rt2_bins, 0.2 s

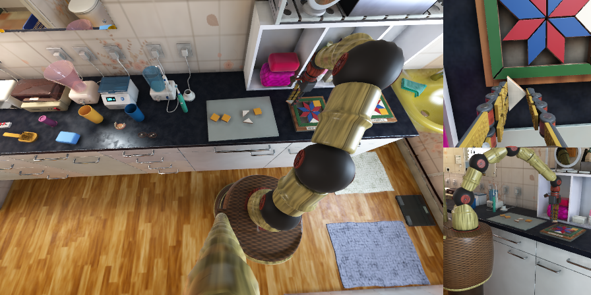R 666 -187 70, 0 1 -100, -99 -14 0, 30. Camera 35 194 812, 36 3 -93, 9 -100 0

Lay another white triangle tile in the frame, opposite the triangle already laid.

0 136 92 126 128 128 129 204
